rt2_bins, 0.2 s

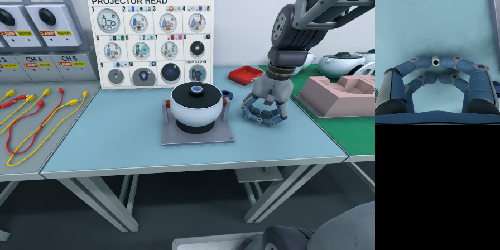R 665 -67 758, 3 -1 -100, 51 86 0, 12, tips 18 -16 128, 18 11 127, -18 10 126, -18 -9 126. Base. Head -4 43. Camera 317 184 1071, 73 -5 -68, -7 -100 0

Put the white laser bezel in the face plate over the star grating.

0 128 128 128 128 128 128 212 128 126 130 128 134 131 128 133 131 128 123 131 128 128 128 128 128
